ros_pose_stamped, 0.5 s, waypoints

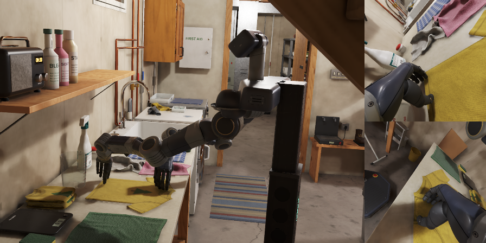R 407 -24 16, 0 0 -100, -21 98 0, 45, tips 15 17 124, 21 77 125, 4 77 125, -12 78 122, -27 80 109. L 690 42 21, 12 3 -99, -41 91 -3, 46, tips 15 -17 124, 21 -78 126, 4 -78 125, -12 -78 122, -27 -80 109. Base. Camera -256 1576 673, 34 -92 -20, -93 -36 4
right_pose: {position: {x: 0.4067, y: -0.0238, z: 0.0157}, orientation: {x: -0.104, y: 0.995, z: -0.001, w: 0.001}}
right_gripper: {position: 0.0451}
right_thumb: {thumb_x: 0.0151, thumb_y: 0.0165, thumb_z: 0.1242}
right_index: {index_x: 0.0209, index_y: 0.0765, index_z: 0.1255}
right_middle: {middle_x: 0.0041, middle_y: 0.0767, middle_z: 0.1250}
right_ring: {ring_x: -0.0124, ring_y: 0.0781, ring_z: 0.1218}
right_little: {little_x: -0.0273, little_y: 0.0803, little_z: 0.1092}
left_pose: {position: {x: 0.6904, y: 0.0420, z: 0.0211}, orientation: {x: -0.211, y: 0.975, z: 0.000, w: 0.063}}
left_gripper: {position: 0.0461}
left_thumb: {thumb_x: 0.0153, thumb_y: -0.0165, thumb_z: 0.1244}
left_index: {index_x: 0.0210, index_y: -0.0777, index_z: 0.1256}
left_middle: {middle_x: 0.0042, middle_y: -0.0776, middle_z: 0.1254}
left_ring: {ring_x: -0.0124, ring_y: -0.0779, ring_z: 0.1217}
left_little: {little_x: -0.0273, little_y: -0.0803, little_z: 0.1092}
base: {forward: 0.0000, left: 0.0000, turn_left: 0.000}

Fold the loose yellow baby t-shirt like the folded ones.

right_pose: {position: {x: 0.4069, y: -0.0245, z: 0.0121}, orientation: {x: -0.104, y: 0.995, z: -0.003, w: 0.000}}
right_gripper: {position: 0.0463}
right_thumb: {thumb_x: 0.0152, thumb_y: 0.0167, thumb_z: 0.1244}
right_index: {index_x: 0.0210, index_y: 0.0771, index_z: 0.1256}
right_middle: {middle_x: 0.0041, middle_y: 0.0769, middle_z: 0.1252}
right_ring: {ring_x: -0.0124, ring_y: 0.0779, ring_z: 0.1217}
right_little: {little_x: -0.0273, little_y: 0.0801, little_z: 0.1092}
left_pose: {position: {x: 0.6909, y: 0.0415, z: 0.0174}, orientation: {x: -0.211, y: 0.975, z: 0.000, w: 0.063}}
left_gripper: {position: 0.0462}
left_thumb: {thumb_x: 0.0153, thumb_y: -0.0170, thumb_z: 0.1244}
left_index: {index_x: 0.0209, index_y: -0.0774, index_z: 0.1251}
left_middle: {middle_x: 0.0042, middle_y: -0.0777, middle_z: 0.1253}
left_ring: {ring_x: -0.0124, ring_y: -0.0777, ring_z: 0.1216}
left_little: {little_x: -0.0271, little_y: -0.0802, little_z: 0.1092}
